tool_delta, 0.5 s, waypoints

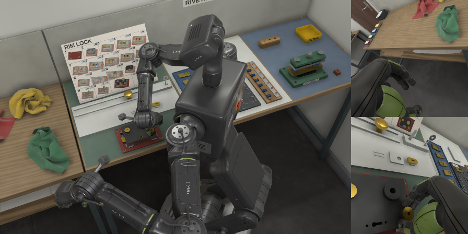R -140 1295 1027, 0 100 1, 22 -1 98, 22, tips 15 26 125, 24 62 126, 6 63 126, -10 40 66, -21 39 60. L -342 1068 556, 0 100 1, 92 0 -39, 36, tips 15 -21 125, 24 -72 126, 6 -72 126, -10 -40 66, -22 -39 60. Base. Camera 2169, -2 76 65, 100 2 0

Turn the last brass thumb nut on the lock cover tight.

R501502501500500583486t501512497i499491498m500493498r500500498l500500498 L500500500500500500501i500500500m500500500r500500500l500500500 B500500500
